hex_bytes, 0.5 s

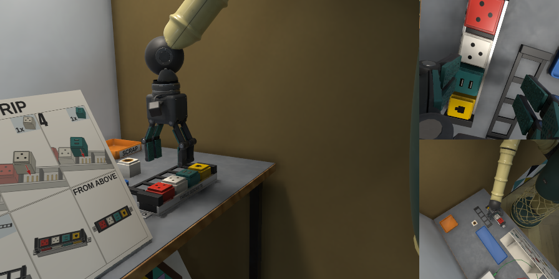R -99 245 847, 0 100 0, -86 0 51, 81. Camera 1114, 0 24 97, 100 2 0

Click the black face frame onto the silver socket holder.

50EB509708008007FF456
